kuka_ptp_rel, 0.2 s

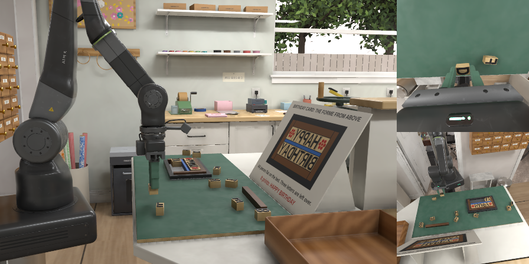R joints 18 21 121 0 39 -4, 317 -155 67, 0 0 -100, -25 -97 0, 33. Torso joints 482. Camera -27 -1054 355, 46 87 -16, 88 -47 0

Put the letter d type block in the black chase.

PTP_REL {A1 -3.23, A2 -2.46, A3 -1.22, A4 -0.07, A5 3.59, A6 7.16}
GRIP(25.2)
